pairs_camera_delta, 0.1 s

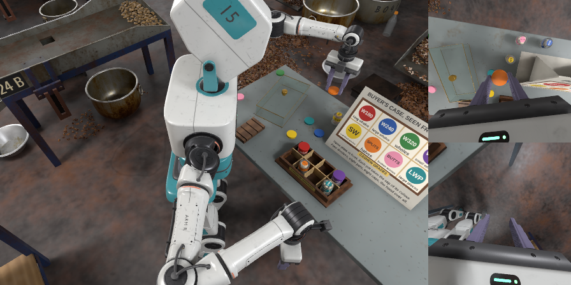R 202 338 913, 3 62 78, -6 78 -62, 57. L 522 -232 1319, 4 62 79, 81 44 -39, 45. Base. Camera 1109, -3 -62 -78

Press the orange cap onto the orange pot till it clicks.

R: position x=+0 y=+0 z=+0 | L: position x=-24 y=+29 z=-38 rotation rx=-0.2 ry=+0.1 rz=+0.6 grip=-10 | base forward=+0 left=+0 turn_left=+0.0
